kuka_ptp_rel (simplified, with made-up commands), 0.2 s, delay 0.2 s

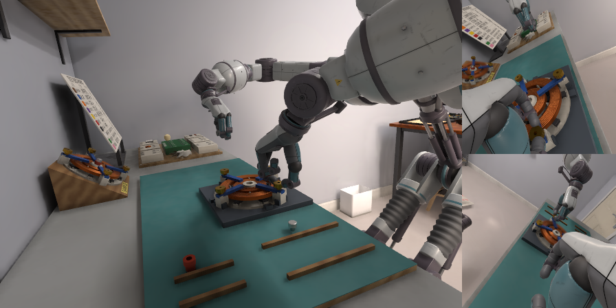R joints 147 69 -118 105 132 -66 -66, 641 -316 124, 0 0 -100, -1 100 0, 17, tips 24 32 133, 25 84 135, 9 54 92. L joints 146 51 -123 118 106 -35 -14, 638 97 70, 0 1 -100, -33 94 1, 9, tips 25 -37 133, 27 -77 135, 9 -56 79. Torso joints 364. Base. Camera 923 626 313, -30 -92 -25, -94 33 -9

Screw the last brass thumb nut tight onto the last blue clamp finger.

R: PTP_REL {A1 0.17, A2 0.10, A3 0.07, A4 0.06, A5 0.01, A6 -0.13, A7 0.05}
R: GRIP(16.8)
L: PTP_REL {A1 -3.60, A2 -2.25, A3 4.53, A4 -4.74, A5 7.68, A6 -9.83, A7 -18.71}
L: GRIP(0.0)
SET_torso({t1 -1.3})
